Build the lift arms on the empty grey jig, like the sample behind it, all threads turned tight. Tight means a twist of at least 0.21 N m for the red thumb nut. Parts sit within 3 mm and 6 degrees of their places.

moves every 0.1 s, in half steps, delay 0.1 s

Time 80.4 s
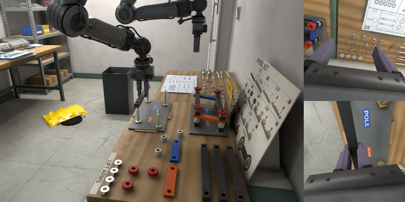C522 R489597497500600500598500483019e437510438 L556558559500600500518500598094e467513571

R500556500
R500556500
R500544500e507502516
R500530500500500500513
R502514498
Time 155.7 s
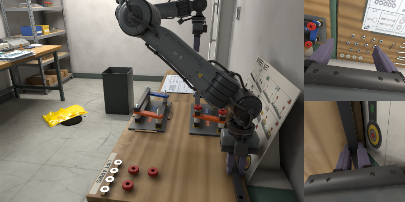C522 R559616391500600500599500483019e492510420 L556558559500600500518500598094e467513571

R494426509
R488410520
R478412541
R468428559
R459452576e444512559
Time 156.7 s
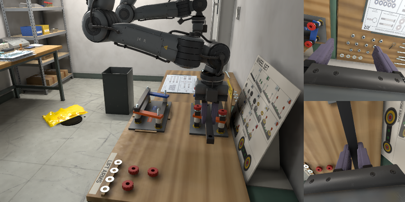C522 R543590422500600500599500483019e461516442 L556558559500600500518500598094e467513571

R454502593
R451502595
R452504593
R454504591
R454502593e478488453
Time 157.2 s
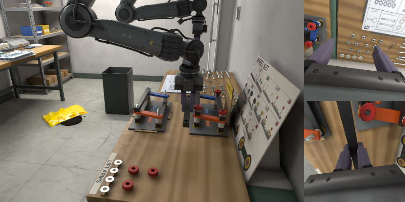C522 R530591448500600500599500483019e445513439 L556558559500600500518500598094e467513571

R451502595
R452504593
R452504593
R455502589
R458502582
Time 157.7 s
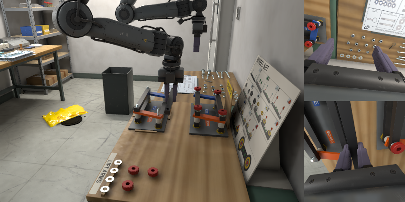C522 R517592473500600500599500483019e444510426 L556558559500600500518500598094e467513571

R465502565
R475500544
R488500522
hold
hold
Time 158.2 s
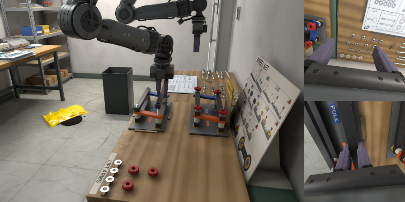C522 R510593486500600500599500483019e450511423 L556558559500600500518500598094e467513571

hold
R500500500
R502504500
R502508500
R500512500
R500516500
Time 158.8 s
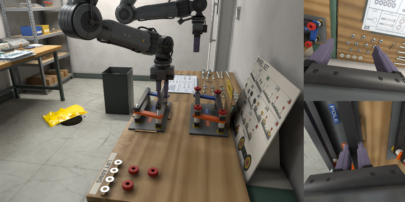C522 R510594486500600500599500483019e450512423 L556558559500600500518500598094e467513571

R500522500
R500528500
R500532500500500500513
R500520500
hold
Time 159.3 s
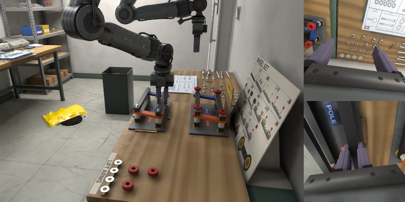C522 R510601486500600500599500483020e452512425 L556558559500600500518500598094e467513571

hold
hold
hold
R497478495
R492458486500500500506
R480460457e467480461
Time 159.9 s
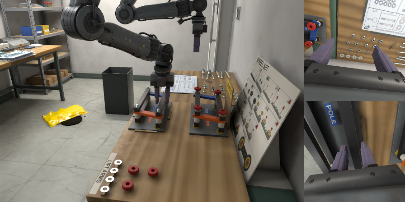C522 R510598485500600500599500483032e450511423 L556558559500600500518500598094e467513571

R469470429
R460482411
R458488409
R458492409e432452471
R459494407e438450474
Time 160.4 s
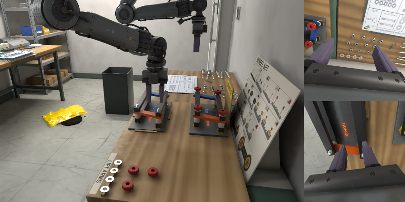C522 R501592467500600500599500483038e435503415 L556558559500600500518500598094e467513571

R459500405e443452479
R457506406e451454480
R458512409e464456477
R460516409e475460471
R460522409e484464468
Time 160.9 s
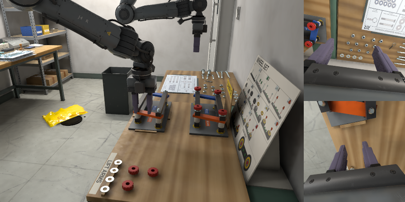C522 R490592442500600500599500483038e421490408 L556558559500600500518500598094e467513571

R458526411e490466468
R460530413e496470469
R462534413e501476474
R463536416e504484478
R466534424e506488481
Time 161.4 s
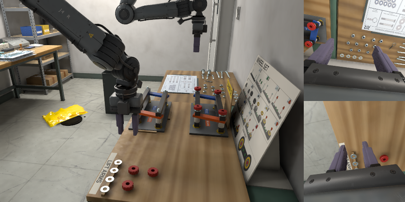C522 R478601415500600500599500483038e419481399 L556557559500600500518500598094e467513571

R472528442
R481518460
R492510480
hold
hold
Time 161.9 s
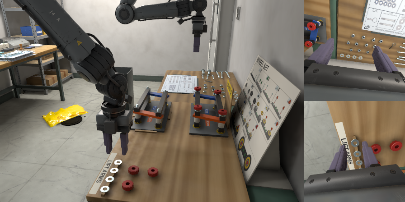C522 R472606403500600500599500483038e420480397 L556558559500600500518500598094e467513571

hold
R500520498
R501542494
R503546496
R502538500
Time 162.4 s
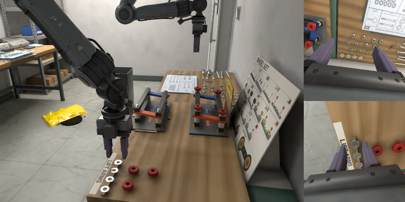C522 R472611402500600500599500483038e421483399 L556558559500600500518500598094e467513571

R500520498
R500506500
hold
R500500500500500500476
hold
hold
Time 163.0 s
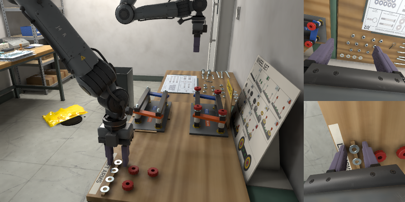C522 R473616402500600500599500483038e424487401 L556558559500600500518500598094e467513571

R500502500
hold
hold
hold
hold
R501476506
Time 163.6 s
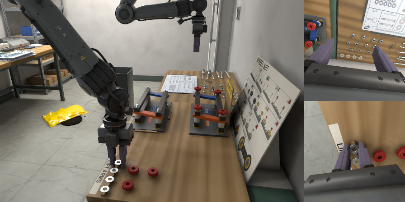C522 R473616402500600500599500483023e424487401 L556558559500600500518500598094e467513571

R501450515e481468482
R505436538e476464485
R512436563e476472499
R516446589e477488514
R515460601e483504525
